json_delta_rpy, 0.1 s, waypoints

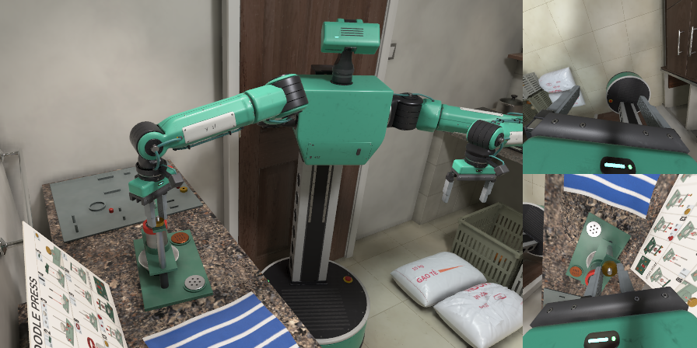R 612 -574 238, 0 0 -100, 82 -57 0, 27. L 448 318 188, 0 0 -100, 0 -100 0, 110. Base. Camera 1448 -391 814, -88 7 -47, 7 100 3

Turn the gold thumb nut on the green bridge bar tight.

{"right": {"position": {"x": 0.3, "y": 0.5, "z": -0.5}, "rotation": {"roll": 0.0, "pitch": -0.1, "yaw": -15.3}, "grip": 0.00}, "left": {"position": {"x": 0.3, "y": -0.1, "z": 0.0}}}
